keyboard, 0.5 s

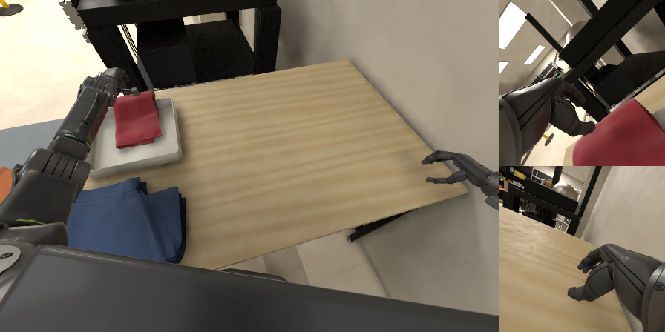R 502 501 296, -40 86 32, -7 -37 93, 37, tips 13 15 105, 17 64 106, 4 64 106, -11 64 102, -23 66 92. L -446 488 645, -13 87 47, 23 49 -84, 37, tips 13 -16 104, 18 -64 105, 3 -66 105, -10 -63 102, -23 -65 91. Base. Head 8 58. Camera 603, 0 85 53, 100 0 0

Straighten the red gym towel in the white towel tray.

L> d15 f11 s55 k14 l4 x1 thumb 0 -2 0 index 0 2 0 middle 0 1 0 ring 0 1 0
